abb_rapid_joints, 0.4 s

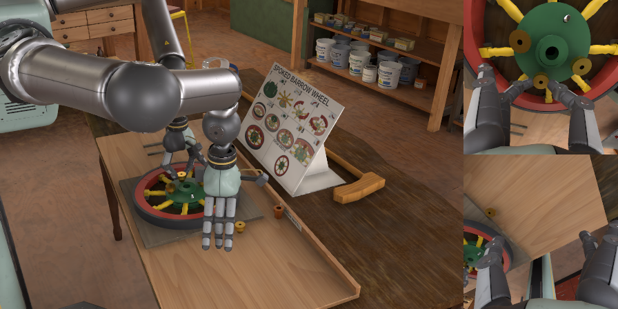R joints 112 69 -127 122 -72 -2 -100, 408 -363 927, 0 0 -100, -50 -87 0, 126, tips 0 -74 145, 23 103 129, 0 73 147, -23 100 131. L joints 103 -1 -133 104 -46 3 -153, 424 5 839, 0 1 -100, -96 -28 -1, 20, tips 0 20 144, 23 -84 143, 0 -18 146, -23 -89 140. Torso joints 774. Base. Camera 84 -1168 1587, 34 80 -49, 92 -40 0
T_ROB_R: MoveAbsJ [112.0,69.1,-126.9,122.4,-72.0,-2.4,-99.7], vmax, fine, tool0;
T_ROB_R: g_MoveTo 126.1;
T_ROB_R: Set_thumb [0.0,-73.7,145.5];
T_ROB_R: Set_index [23.0,103.1,128.7];
T_ROB_R: Set_middle [0.0,73.1,146.6];
T_ROB_R: Set_ring [-23.0,100.4,131.2];
T_ROB_L: MoveAbsJ [102.9,-0.8,-132.8,104.2,-46.4,2.8,-152.6], vmax, fine, tool0;
T_ROB_L: g_MoveTo 20.2;
T_ROB_L: Set_thumb [0.0,19.7,144.2];
T_ROB_L: Set_index [23.0,-84.5,142.8];
T_ROB_L: Set_middle [0.0,-18.2,146.4];
T_ROB_L: Set_ring [-23.0,-89.3,139.9];
Set_torso [773.9];
Set_base [0.0,0.0,0.0];

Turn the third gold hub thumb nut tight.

T_ROB_R: MoveAbsJ [105.5,58.3,-123.3,117.4,-68.6,-2.4,-72.9], vmax, fine, tool0;
T_ROB_R: g_MoveTo 100.1;
T_ROB_R: Set_thumb [0.0,-59.3,145.2];
T_ROB_R: Set_index [23.0,103.1,129.0];
T_ROB_R: Set_middle [0.0,56.0,146.9];
T_ROB_R: Set_ring [-23.0,102.3,129.3];
T_ROB_L: MoveAbsJ [103.5,-0.5,-132.3,104.7,-46.5,3.2,-152.1], vmax, fine, tool0;
T_ROB_L: g_MoveTo 23.2;
T_ROB_L: Set_thumb [0.0,21.8,144.5];
T_ROB_L: Set_index [23.0,-85.5,142.3];
T_ROB_L: Set_middle [0.0,-19.7,146.5];
T_ROB_L: Set_ring [-23.0,-89.1,140.2];
Set_base [0.1,0.0,0.0];
